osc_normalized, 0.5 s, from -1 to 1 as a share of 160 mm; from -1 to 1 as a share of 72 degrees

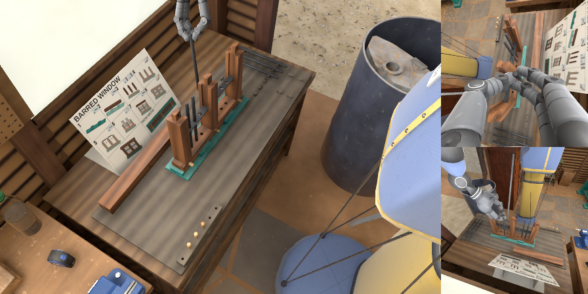R 826 -254 448, -19 51 -84, 97 -5 -25, 0, tips 0 -10 176, 15 13 179, -15 0 174. Base. Camera 345 605 1239, 22 -51 -83, -91 -41 0

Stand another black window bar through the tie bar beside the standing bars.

[-0.229, 0.588, 0.171, -0.002, 0.004, 0.113, 1.00, 0.000, 0.000, 0.000, 0.000, 0.000, 0.000, 0.000, 0.000, 0.000, 0.000, 0.000, -0.001]
